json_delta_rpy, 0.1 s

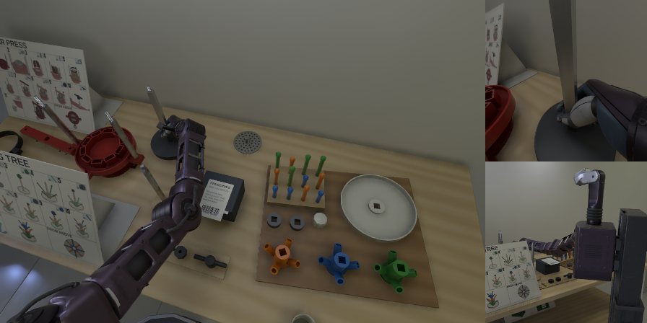R 629 -421 59, 34 62 -70, 88 -48 0, 0, tips 12 31 105, 21 45 106, 6 44 106, -8 34 55, -18 33 50. Base. Camera -43 -418 747, 52 -22 -83, -46 -89 -5

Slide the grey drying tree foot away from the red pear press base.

{"arm": {"thumb": {"thumb_x": 2.0, "thumb_y": 10.4, "thumb_z": -8.1}, "index": {"index_x": -1.4, "index_y": -5.2, "index_z": -3.7}, "middle": {"middle_x": -1.0, "middle_y": -5.4, "middle_z": -4.2}, "ring": {"ring_x": 0.0, "ring_y": 0.0, "ring_z": -1.0}}}
